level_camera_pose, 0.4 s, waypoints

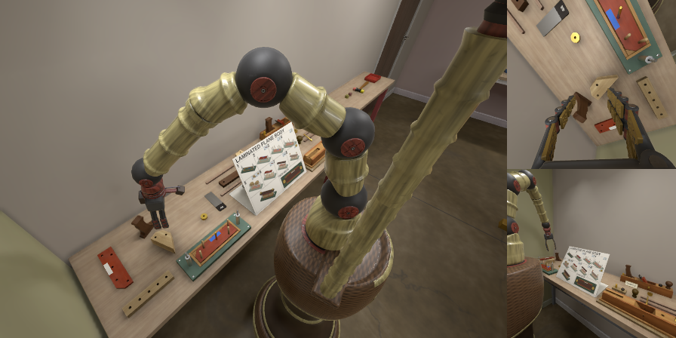R -329 727 505, -16 98 16, 25 19 -95, 68. Base. Camera 914, 1 69 72, 100 -2 0
R418682376484598516525519405068 B500500500

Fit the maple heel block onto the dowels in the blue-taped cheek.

R410696376498600503470502405068
